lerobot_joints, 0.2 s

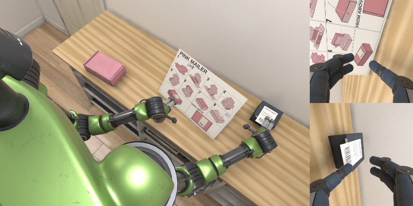R joints 27 21 76 12 -74 -28, 711 -459 139, 91 -1 -41, 41 0 91, 32, tips 0 -25 146, 12 24 146, -12 24 147. L joints -42 3 107 -8 -101 41, 505 -38 142, 79 1 -62, -62 -1 -79, 28, tips 0 23 146, 12 -22 146, -12 -22 146. Torso joints 728. Base. Camera 62 -280 1117, 37 29 -88, 62 -79 0
{"right_j1.pos": 27.4, "right_j2.pos": 20.5, "right_j3.pos": 76.5, "right_j4.pos": 11.8, "right_j5.pos": -73.7, "right_j6.pos": -28.3, "right_grip.pos": 25, "right_thumb_x.pos": 0.0, "right_thumb_y.pos": -25.0, "right_thumb_z.pos": 145.6, "right_index_x.pos": 11.5, "right_index_y.pos": 23.8, "right_index_z.pos": 146.4, "right_middle_x.pos": -11.5, "right_middle_y.pos": 23.7, "right_middle_z.pos": 146.7, "left_j1.pos": -41.9, "left_j2.pos": 2.5, "left_j3.pos": 107.2, "left_j4.pos": -8.3, "left_j5.pos": -100.7, "left_j6.pos": 40.7, "left_grip.pos": 22, "left_thumb_x.pos": 0.0, "left_thumb_y.pos": 23.2, "left_thumb_z.pos": 145.5, "left_index_x.pos": 11.5, "left_index_y.pos": -22.0, "left_index_z.pos": 146.4, "left_middle_x.pos": -11.5, "left_middle_y.pos": -22.2, "left_middle_z.pos": 146.4, "t1.pos": 727.6, "forward.pos": 0.0, "left.pos": 0.0, "turn_left.pos": 0.0}

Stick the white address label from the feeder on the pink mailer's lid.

{"right_j1.pos": 28.5, "right_j2.pos": 18.2, "right_j3.pos": 73.2, "right_j4.pos": 16.6, "right_j5.pos": -63.2, "right_j6.pos": -32.0, "right_grip.pos": 25, "right_thumb_x.pos": 0.0, "right_thumb_y.pos": -25.3, "right_thumb_z.pos": 145.7, "right_index_x.pos": 11.5, "right_index_y.pos": 23.9, "right_index_z.pos": 146.4, "right_middle_x.pos": -11.5, "right_middle_y.pos": 24.0, "right_middle_z.pos": 146.8, "left_j1.pos": -41.9, "left_j2.pos": 2.5, "left_j3.pos": 107.2, "left_j4.pos": -8.3, "left_j5.pos": -100.7, "left_j6.pos": 40.7, "left_grip.pos": 22, "left_thumb_x.pos": 0.0, "left_thumb_y.pos": 23.5, "left_thumb_z.pos": 145.0, "left_index_x.pos": 11.5, "left_index_y.pos": -22.4, "left_index_z.pos": 146.3, "left_middle_x.pos": -11.5, "left_middle_y.pos": -22.5, "left_middle_z.pos": 146.3, "t1.pos": 727.6, "forward.pos": 0.0, "left.pos": 0.2, "turn_left.pos": 0.0}
